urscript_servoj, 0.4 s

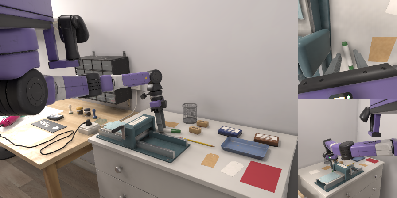R joints -75 78 84 52 -89 -87 50, 762 468 25, 9 -20 -97, 45 88 -14, 40. Torso joints 363. Camera 575 -590 512, 12 95 -29, 99 -14 -6
servoj([-1.3113, 1.3570, 1.4604, 0.9100, -1.5583, -1.5210, 0.8734])
rq_move(162)
set_torso([0.363])

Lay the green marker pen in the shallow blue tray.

servoj([-1.3115, 1.3495, 1.4622, 0.9130, -1.5519, -1.5136, 0.8686])
